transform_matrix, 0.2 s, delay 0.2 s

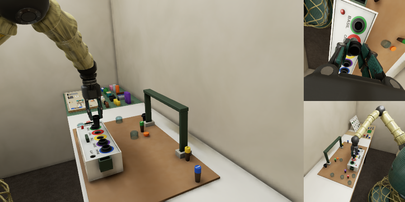R 626 -125 193, 3 -2 -100, 100 -6 3, 33. Base. Camera 435 -1068 538, 45 84 -30, 87 -48 -5
matrix: 0.060 0.998 0.027 0.626 0.998 -0.060 -0.021 -0.125 -0.020 0.028 -0.999 0.193; gripper: 0.033
base: 0.000 0.000 0.000

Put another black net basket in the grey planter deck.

matrix: 0.060 0.998 0.019 0.622 0.998 -0.060 -0.026 -0.128 -0.025 0.020 -0.999 0.182; gripper: 0.032
